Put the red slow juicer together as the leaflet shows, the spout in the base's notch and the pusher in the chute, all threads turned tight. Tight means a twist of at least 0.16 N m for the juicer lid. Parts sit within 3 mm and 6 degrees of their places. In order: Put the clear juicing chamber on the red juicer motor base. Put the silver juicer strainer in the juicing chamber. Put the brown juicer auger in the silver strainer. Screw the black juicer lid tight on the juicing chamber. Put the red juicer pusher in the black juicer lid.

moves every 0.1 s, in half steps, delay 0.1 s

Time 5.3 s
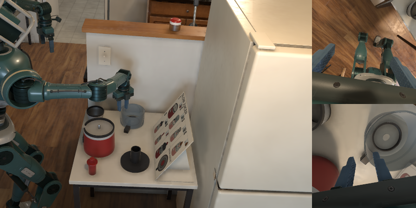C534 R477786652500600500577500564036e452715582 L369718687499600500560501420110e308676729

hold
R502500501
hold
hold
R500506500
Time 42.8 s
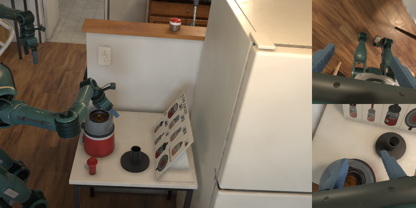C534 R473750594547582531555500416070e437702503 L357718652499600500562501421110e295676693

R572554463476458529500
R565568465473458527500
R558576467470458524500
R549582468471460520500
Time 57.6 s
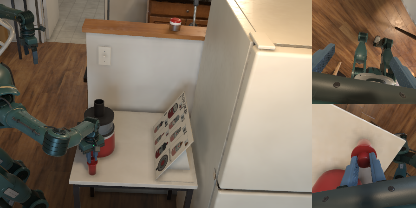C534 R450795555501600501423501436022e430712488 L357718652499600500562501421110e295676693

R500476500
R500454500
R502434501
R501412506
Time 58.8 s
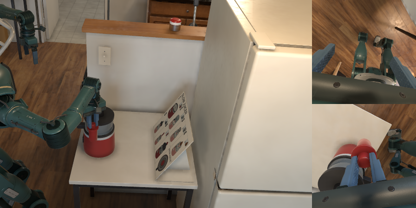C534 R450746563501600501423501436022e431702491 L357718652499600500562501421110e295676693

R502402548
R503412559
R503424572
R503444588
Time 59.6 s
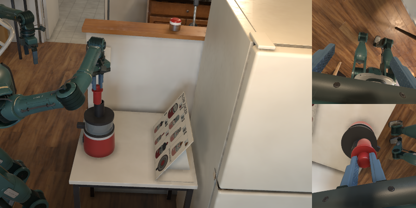C534 R451716594500600500423500436022e437683523 L357718652499600500562501421110e295676693

R502508530
R501504514
hold
hold
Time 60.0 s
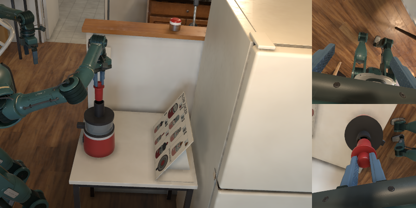C534 R451717601501600501423501436022e438682530 L357718652499600500562501421110e295676693

hold
R500508500
R500516500
R500522500
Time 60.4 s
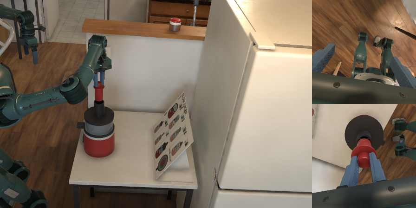C534 R451718602501600501423501436022e438682529 L357718652499600500562501421110e295676693

R498526499e501504493
R498528499
R500530500
R500546500
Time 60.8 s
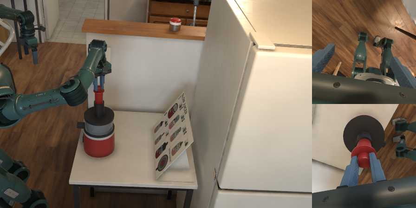C534 R451724601501600501423501436022e439684528 L357718652499600500562501421110e295676693

R500556500
R500554500
R500542500
R500530500
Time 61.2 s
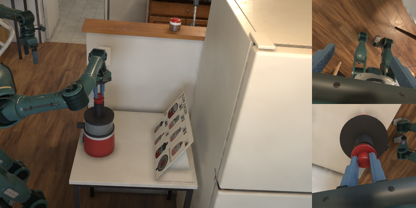C534 R451735602501600501423501436022e440688527 L358718652499600500562501421110e295676693

R500520500
hold
hold
R500500500500500500520
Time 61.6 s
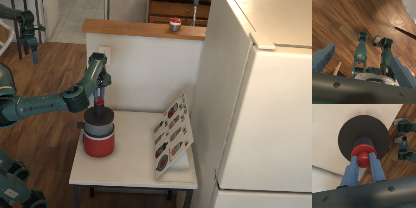C534 R451739602501600501423501436022e441690527 L357718652499600500562501421110e295676693

hold
hold
hold
hold
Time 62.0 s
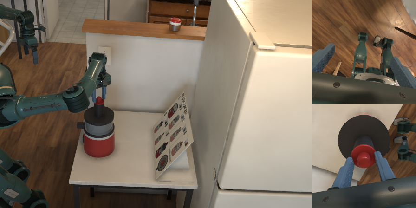C534 R451739601501600501423501436042e441690527 L357718652499600500562501421110e295676693

R500490500
R500476500
R499456492
R499446476
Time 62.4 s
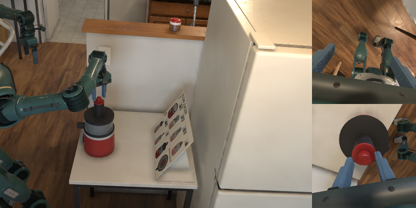C534 R451735601501600501423501436042e440689527 L357718652499600500562501421110e295676693

R500462440
R499486406
R499500391
R499506391e475526402
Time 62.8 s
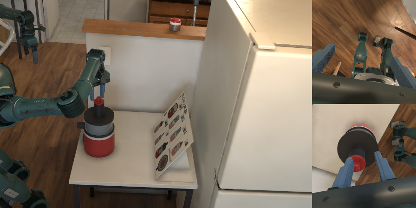C534 R451729586501600501423502436042e438689516 L357718652499600500562501421110e295676693

R498506405e472524415
R497506422
R499504445
R501502467
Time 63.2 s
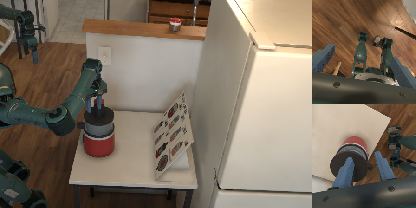C534 R450730567501600502423502436042e433695497 L357718652499600500562500421110e295676693

R500500484
hold
hold
hold
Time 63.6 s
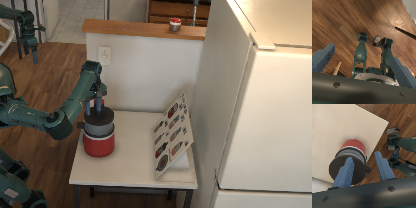C534 R450730564501600501423501436042e431697494 L357718652499600500562501421110e295676693

hold
hold
hold
hold
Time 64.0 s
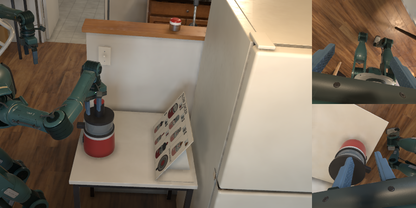C534 R450730564501600501423501436042e431696494 L357718652499600500562501421110e295676693

hold
hold
hold
hold
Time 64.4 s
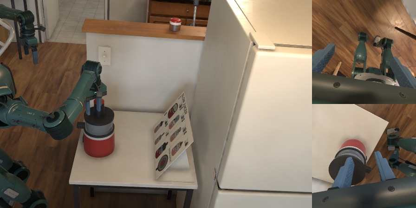C534 R451730564501600501423501436042e431696494 L357718652499600500562501421110e295676693

done
